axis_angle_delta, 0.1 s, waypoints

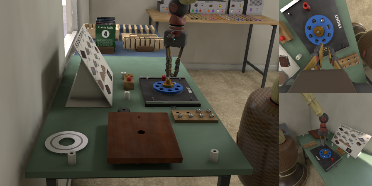R 504 -149 126, 1 1 -100, -100 6 -1, 17. Base. Camera 302 1187 577, 23 -89 -38, -96 -27 4

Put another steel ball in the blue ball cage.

position: 1.9 -5.1 -0.2; rotation: -0.73 -0.18 -0.66 0.5; gripper: 0.9
base: 0.1 0.0 0.0
